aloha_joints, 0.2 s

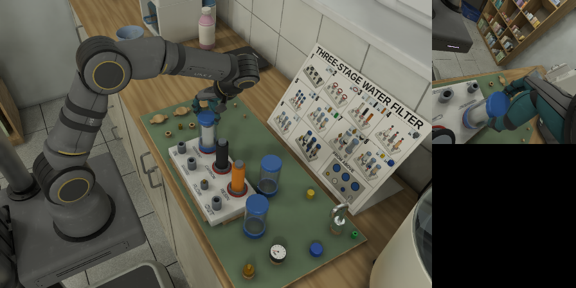R joints -10 26 -13 89 38 86 -127, 445 89 167, 1 0 -100, -41 91 -1, 48, tips 13 9 105, 18 70 105, 4 70 106. Torso joints 572. Base. Camera 133 -571 822, 31 61 -72, 89 -46 -1
[-0.178, 0.455, -0.235, 1.556, 0.666, 1.501, -2.219, 0.60, 0.013, 0.009, 0.105, 0.018, 0.070, 0.105, 0.004, 0.070, 0.106, 0.572, 0.000, 0.000, 0.000]

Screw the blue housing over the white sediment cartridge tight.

[-0.220, 0.238, -0.296, 1.859, 0.805, 1.121, -1.850, 0.42, 0.014, 0.026, 0.103, 0.017, 0.060, 0.104, 0.004, 0.061, 0.105, 0.572, 0.000, 0.000, 0.000]
